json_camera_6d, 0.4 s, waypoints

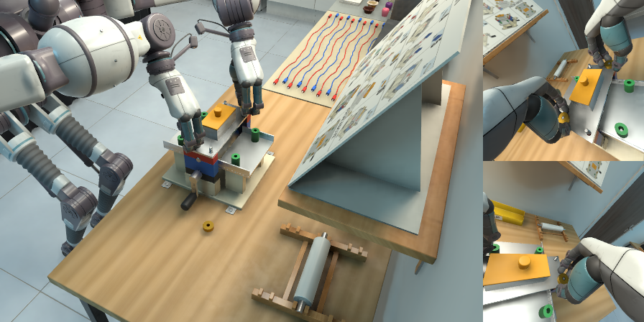R -131 -57 986, 0 72 69, 45 62 -65, 23, tips 22 37 153, 34 81 155, 8 81 154. L 9 -152 1089, -1 71 70, -41 -64 65, 22, tips 21 -38 152, 34 -81 154, 9 -80 154. Base. Camera 1607, 1 -73 -68
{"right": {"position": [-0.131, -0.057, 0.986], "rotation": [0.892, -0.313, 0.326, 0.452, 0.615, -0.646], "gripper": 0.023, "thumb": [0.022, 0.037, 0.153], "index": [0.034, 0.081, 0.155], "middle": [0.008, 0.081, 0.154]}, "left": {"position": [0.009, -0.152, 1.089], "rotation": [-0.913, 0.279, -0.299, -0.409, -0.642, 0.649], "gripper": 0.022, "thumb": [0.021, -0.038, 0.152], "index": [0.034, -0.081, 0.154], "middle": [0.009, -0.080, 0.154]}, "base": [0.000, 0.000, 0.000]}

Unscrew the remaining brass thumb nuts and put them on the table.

{"right": {"position": [-0.131, -0.057, 0.986], "rotation": [0.985, -0.112, 0.134, 0.174, 0.672, -0.720], "gripper": 0.003, "thumb": [0.024, 0.063, 0.144], "index": [0.032, 0.066, 0.150], "middle": [0.008, 0.067, 0.149]}, "left": {"position": [0.009, -0.151, 1.090], "rotation": [-0.983, 0.115, -0.143, -0.183, -0.683, 0.707], "gripper": 0.004, "thumb": [0.022, -0.052, 0.148], "index": [0.033, -0.074, 0.152], "middle": [0.009, -0.073, 0.152]}, "base": [0.000, 0.000, 0.000]}
